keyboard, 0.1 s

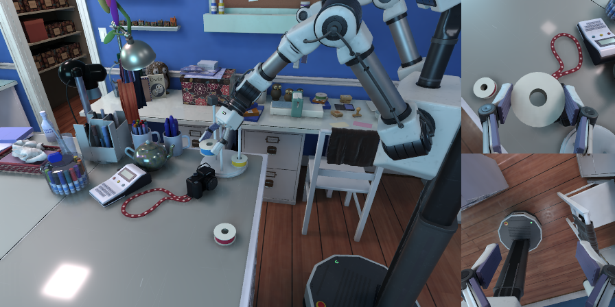R 326 361 1371, 0 100 0, 53 0 85, 96. L -70 455 784, -59 72 -37, -53 0 85, 66. Camera 684, 0 53 85, 100 1 0

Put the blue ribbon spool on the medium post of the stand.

L> d2 r10 w18 e4 x8
